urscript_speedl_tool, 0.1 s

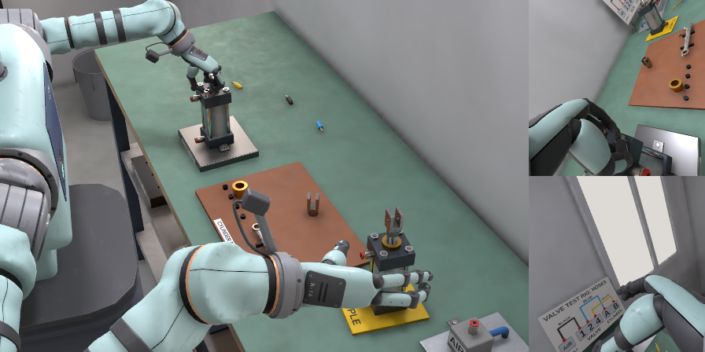R 112 575 566, 56 39 73, 80 -4 -59, 81, tips 13 -10 103, 18 89 104, 3 90 105. L -153 896 1432, 0 100 0, -98 0 20, 3, tips 15 -28 90, 15 -49 91, 6 -38 53. Base. Camera 1066, -2 62 78, 100 3 0

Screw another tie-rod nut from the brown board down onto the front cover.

speedl(in_tool([0.000, 0.000, 0.000, 0.00, 0.00, 0.00]), a=5) # right
rq_move(0) # right
set_thumb([0.000, 0.000, 0.000]) # right
set_index([0.000, 0.000, 0.000]) # right
set_middle([0.000, 0.000, 0.000]) # right
speedl(in_tool([0.000, -0.002, 0.018, 0.00, 0.00, 0.00]), a=5) # left
rq_move(255) # left
set_thumb([0.000, 0.000, 0.000]) # left
set_index([0.000, 0.000, 0.000]) # left
set_middle([0.000, 0.000, 0.000]) # left
set_base([0.000, 0.000, 0.00])
